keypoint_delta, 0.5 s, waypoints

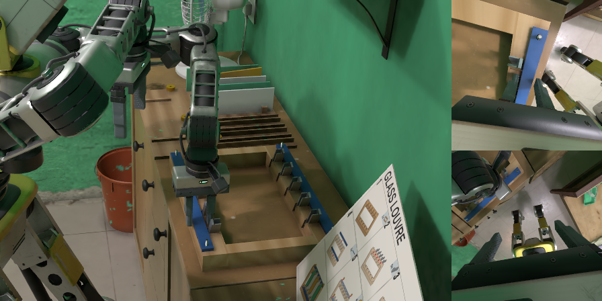R -147 615 1183, 0 100 0, -18 0 -98, 110. L -13 881 1240, -1 100 -1, -97 -1 -24, 33. Base. Camera 941, 2 50 87, 100 -5 0

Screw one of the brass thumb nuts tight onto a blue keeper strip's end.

R500500500 L495431546504501491499501506 B500500500
